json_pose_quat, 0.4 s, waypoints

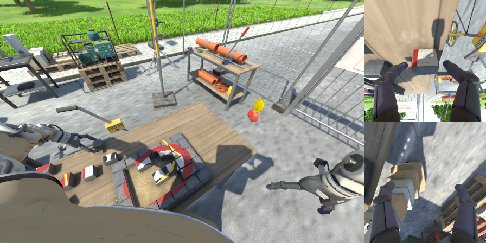R 307 -296 1007, 0 0 -100, -14 -99 0, 126, tips 0 -74 146, 0 74 147. L 286 666 840, 40 -29 -87, 59 81 0, 76, tips 0 47 146, 0 -46 147. Base. Camera 90 30 1484, 64 24 -73, 35 -94 0
{"right": {"position": [0.307, -0.296, 1.007], "rotation": [0.000, -0.998, 0.070, 0.000], "gripper": 0.126, "thumb": [0.000, -0.074, 0.146], "index": [0.000, 0.074, 0.147]}, "left": {"position": [0.286, 0.666, 0.840], "rotation": [0.246, 0.300, 0.918, -0.078], "gripper": 0.076, "thumb": [0.000, 0.047, 0.146], "index": [0.000, -0.046, 0.147]}, "base": [0.000, 0.000, 0.000]}

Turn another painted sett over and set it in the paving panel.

{"right": {"rotation": [0.001, -0.998, 0.070, 0.000]}, "left": {"gripper": 0.048, "thumb": [0.000, 0.033, 0.146], "index": [0.000, -0.032, 0.146]}}
